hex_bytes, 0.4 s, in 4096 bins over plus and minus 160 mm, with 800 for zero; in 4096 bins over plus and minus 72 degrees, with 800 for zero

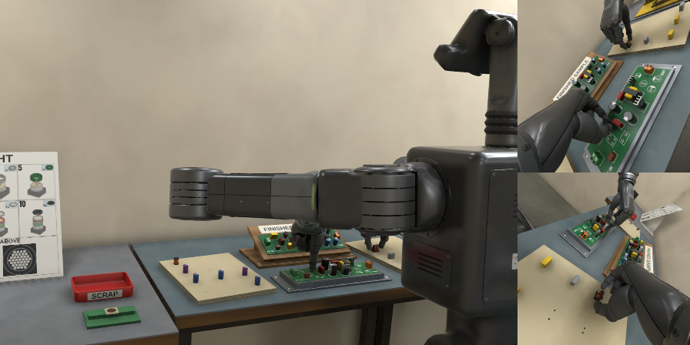R 349 469 1479, 0 100 0, -86 0 -51, 15, tips 15 26 124, 15 68 126, 7 44 74, -10 40 66, -22 39 59. L 156 464 1284, 2 100 5, -10 5 -99, 0, tips 16 -36 124, 16 -56 125, 6 -45 63, -10 -43 56, -22 -42 51. Camera 1301, 1 19 98, 100 -6 0

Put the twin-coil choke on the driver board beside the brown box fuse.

800800800800800800E9A8018418008037C67FF800800800800800800800800800800803814800800800FFF7EF8A28317E476C838800800800800800800800800800
